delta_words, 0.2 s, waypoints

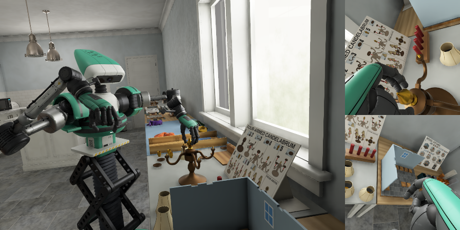R -245 154 747, 0 100 1, 93 1 -38, 40, tips 15 9 117, 15 85 118, 6 43 74, -10 40 66, -22 39 59. L 61 322 1109, -1 100 0, -71 0 70, 36, tips 15 -21 124, 24 -72 125, 6 -72 125, -10 -41 66, -21 -39 60. Base. Camera 538, -1 16 99, 100 8 0

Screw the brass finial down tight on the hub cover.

R right 0 open 1t500500500i500499500m500501500r500500500l500500500 L right 1 ccw 26 close 1t500499499i500500500m500501500r500500500l500500500 B500500500
